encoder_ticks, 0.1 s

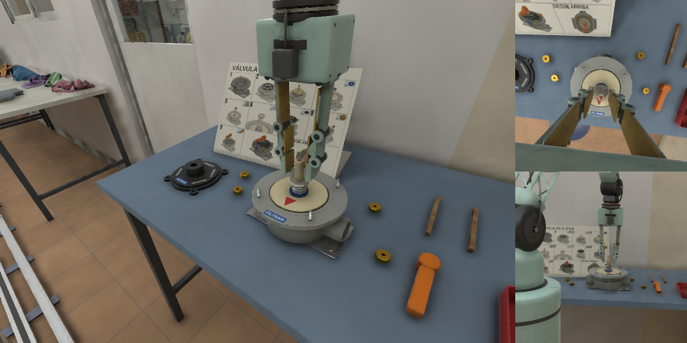R joints 25 34 116 0 30 -25, 640 -285 154, 0 0 -100, 1 -100 0, 40. Torso joints 157. Base. Camera 276 -490 406, 64 55 -54, 62 -78 -6
2333,2435,3371,2046,2387,1760,40,157,0,0,2048

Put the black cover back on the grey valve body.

2333,2408,3360,2046,2425,1760,40,157,0,0,2048
